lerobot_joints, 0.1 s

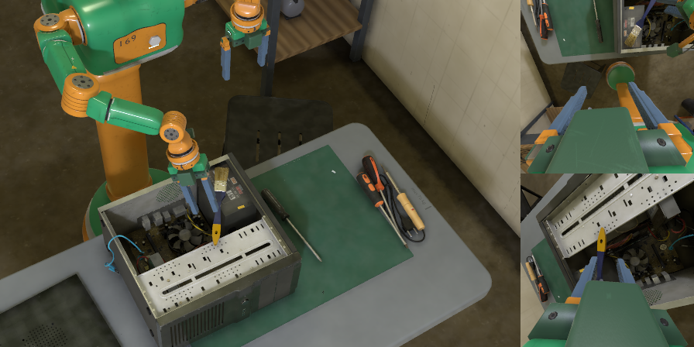R joints 99 12 -109 67 -91 59 -85, 518 -35 201, 39 12 -91, -53 -78 -33, 37. L joints 149 29 -125 82 138 -99 41, 346 158 405, 0 0 -100, 0 -100 0, 80. Torso joints 804. Camera 1364 -487 1690, -47 33 -81, 51 86 6
{"right_j1.pos": 98.9, "right_j2.pos": 11.8, "right_j3.pos": -109.3, "right_j4.pos": 67.1, "right_j5.pos": -91.2, "right_j6.pos": 58.6, "right_j7.pos": -85.2, "right_grip.pos": 46, "left_j1.pos": 149.1, "left_j2.pos": 29.2, "left_j3.pos": -124.7, "left_j4.pos": 82.0, "left_j5.pos": 138.0, "left_j6.pos": -98.9, "left_j7.pos": 40.6, "left_grip.pos": 100, "t1.pos": 803.7}

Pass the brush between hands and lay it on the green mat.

{"right_j1.pos": 97.2, "right_j2.pos": 8.5, "right_j3.pos": -109.1, "right_j4.pos": 63.0, "right_j5.pos": -91.7, "right_j6.pos": 57.3, "right_j7.pos": -85.4, "right_grip.pos": 46, "left_j1.pos": 149.1, "left_j2.pos": 29.3, "left_j3.pos": -124.7, "left_j4.pos": 82.0, "left_j5.pos": 138.1, "left_j6.pos": -98.9, "left_j7.pos": 40.7, "left_grip.pos": 100, "t1.pos": 803.8}
